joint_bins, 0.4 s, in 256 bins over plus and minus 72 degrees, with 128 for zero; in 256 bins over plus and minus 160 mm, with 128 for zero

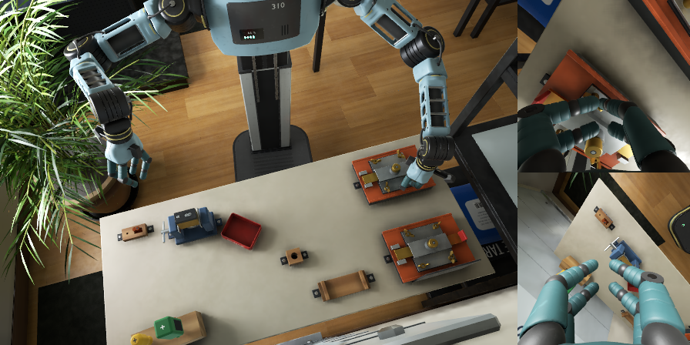R joints 57 73 -40 110 -108 98 65, 493 -393 329, 30 -12 -94, -75 58 -32, 14, tips 19 -15 131, 19 15 131, -19 15 131, -19 -15 131. L joints 38 53 -45 73 -117 81 -29, 499 415 57, 0 0 -100, 77 -64 0, 0, tips 2 -1 132, 19 -13 105, -19 -13 105, -19 13 105. Torso joints 832. Base. Camera 925 -54 1138, -44 -2 -90, 11 99 -7

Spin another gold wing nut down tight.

128 127 128 127 128 128 128 32 128 128 128 128 128 128 128 128 128 128 128 128 128 133 130 135 131 132 130 0 128 128 128 128 128 128 128 128 128 128 128 128 128 128 128 128
